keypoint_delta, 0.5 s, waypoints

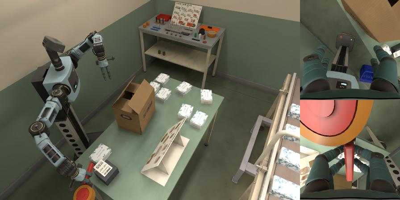R -454 1138 471, 15 98 14, -98 12 18, 15, tips 19 -17 130, 19 14 131, -19 14 130, -19 -17 130. L -390 897 1174, 0 100 0, 34 0 -94, 109, tips 19 63 131, 19 -63 132, -19 -63 131, -19 63 131. Base. Camera 1338, -4 72 70, 100 6 0

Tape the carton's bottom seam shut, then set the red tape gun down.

R500498502486502499515499494t500529484i500456464m500458468r500544467 L500500501502500495499500503t500500500i500500500m500500500r500500500 B545643327
